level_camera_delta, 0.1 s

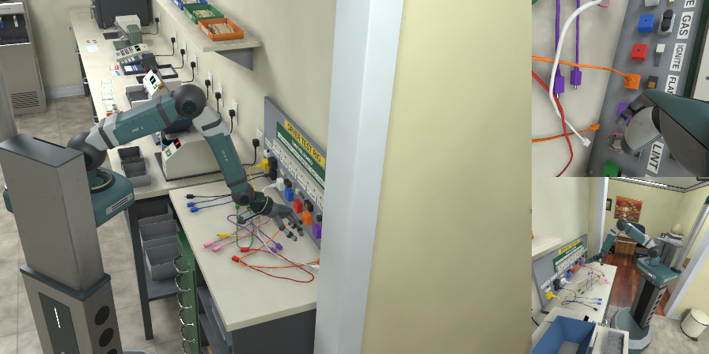R 109 1091 1522, 59 64 -49, 57 10 81, 13, tips 15 27 124, 16 66 125, 6 44 74. Base. Camera 2007, 0 50 87, 100 0 0

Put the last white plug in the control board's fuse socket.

R517518454506513496499t500500500i500500500m500500500 B500500500
